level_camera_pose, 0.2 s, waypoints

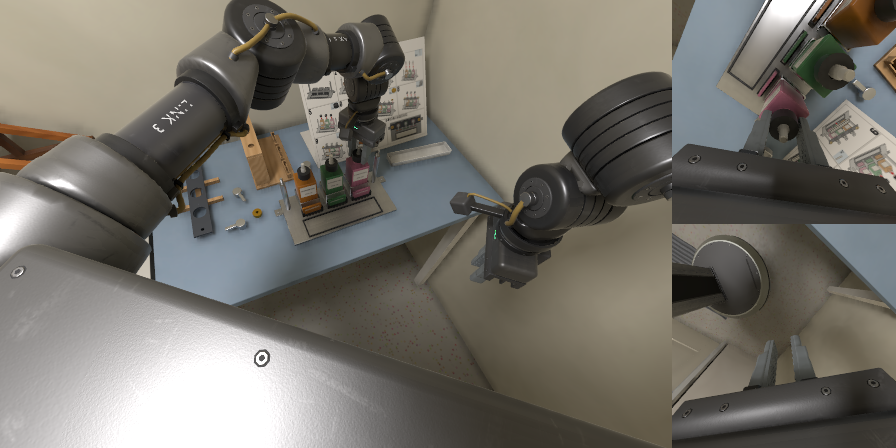R 247 442 181, 0 100 0, 33 0 94, 20. L 61 534 549, 0 100 0, -74 0 67, 33. Base. Camera 677, 0 85 53, 100 0 0
R562610295500600500533500594020 L515633387500600500426500567033 B500500500

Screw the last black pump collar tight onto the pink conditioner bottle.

L515633387500600500471500596001
